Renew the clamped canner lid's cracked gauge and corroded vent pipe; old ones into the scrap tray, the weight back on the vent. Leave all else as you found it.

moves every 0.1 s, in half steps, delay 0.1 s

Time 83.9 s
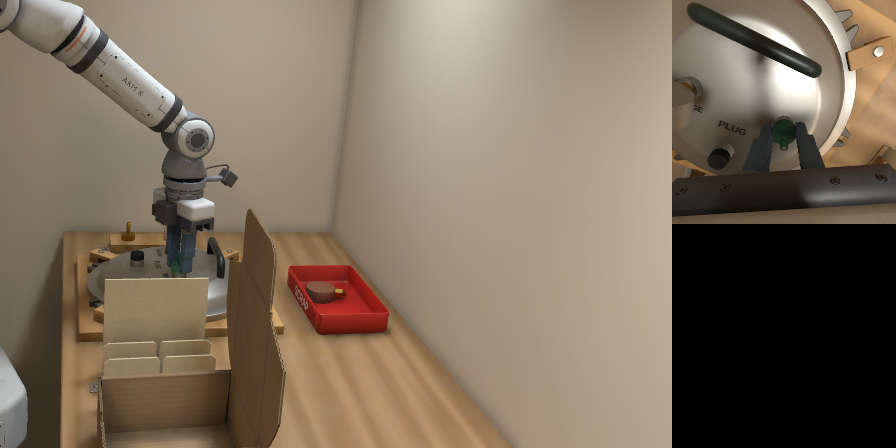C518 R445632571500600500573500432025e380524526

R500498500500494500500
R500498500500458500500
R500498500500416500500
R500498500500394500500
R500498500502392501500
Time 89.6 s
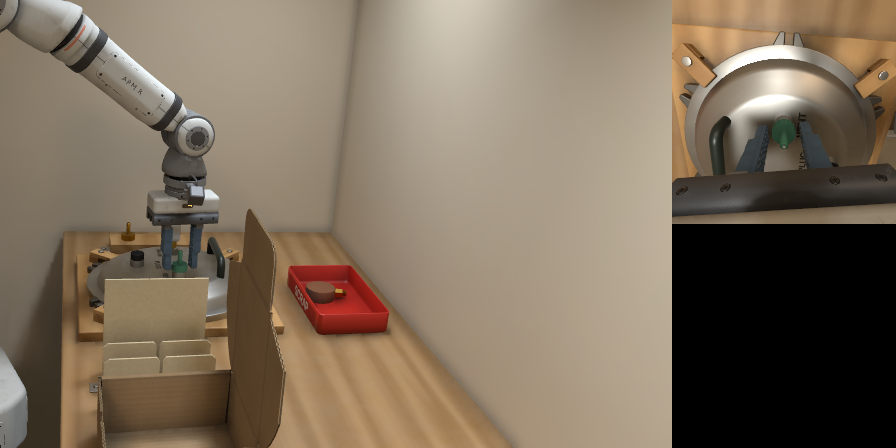C518 R445631571500600500403500474034e380524526

R500498500500610500500
R500500500500610500500
R498500499500610497500
R500500500500610497500
R500498500500610500500
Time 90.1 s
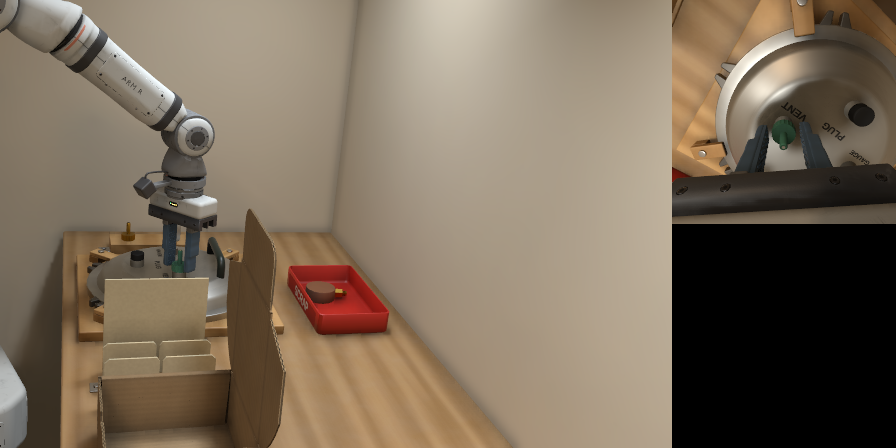C518 R445631571500600500426500568034e380524526

R500500500500610500500
R500500500498610499500
R500500500500610497500
R500500500501612498500
R500500500501612498500
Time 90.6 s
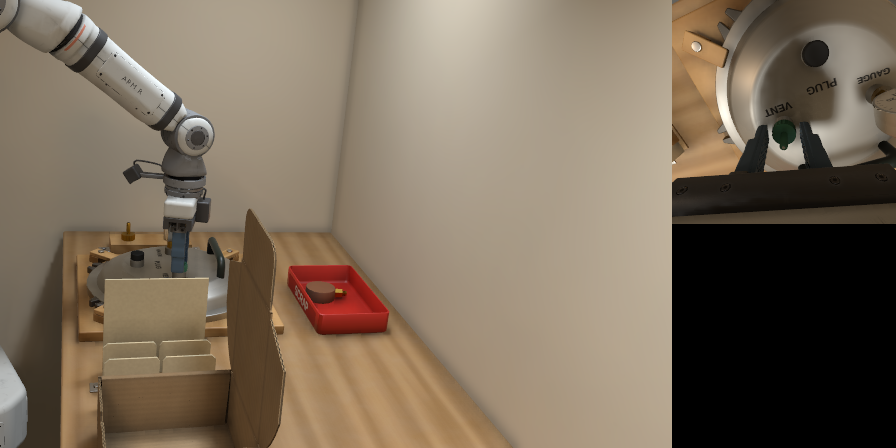C518 R445631571500600500507500600034e380524526

R500498500498610499500
R500498500498586499500
R500500500500544500500
hold
hold
